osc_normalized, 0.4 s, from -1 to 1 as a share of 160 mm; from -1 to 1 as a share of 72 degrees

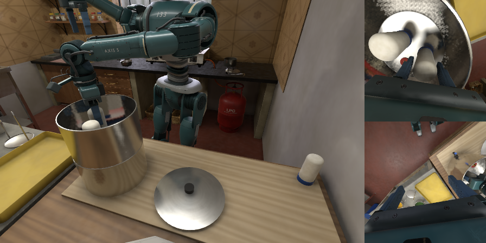R 405 -99 474, 0 0 -100, 0 100 0, 110. L 537 155 233, 0 0 -100, -24 -97 0, 57. Base. Camera 730 724 542, -62 -57 -53, -67 74 -2

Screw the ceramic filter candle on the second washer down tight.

[0.000, 0.000, 0.000, 0.000, 0.000, 0.000, -1.00, -0.001, 0.005, -0.001, 0.000, -0.003, 0.694, -0.03, 0.000, 0.000, 0.000]
